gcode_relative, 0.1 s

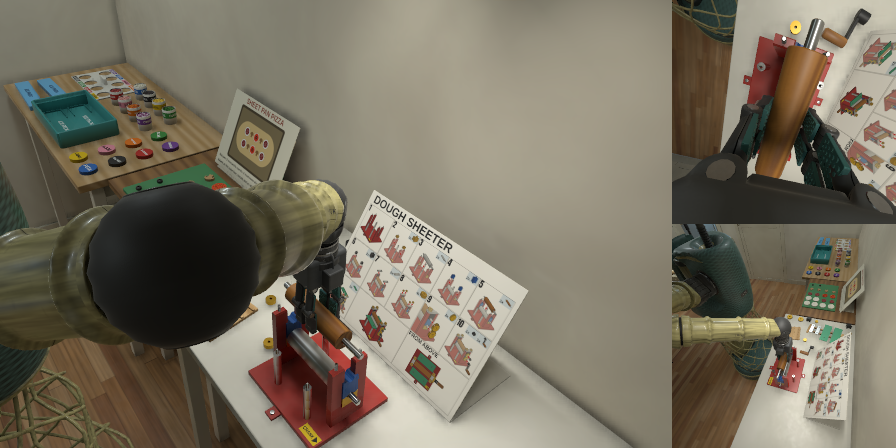R 634 -235 212, 0 0 -100, 97 23 0, 39. Base. Camera 341 -882 913, 36 73 -58, 91 -42 3

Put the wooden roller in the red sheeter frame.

G91 G1 X0.2 Y0.1 Z-6.3 A0.0 B0.0 C0.0 S24.8
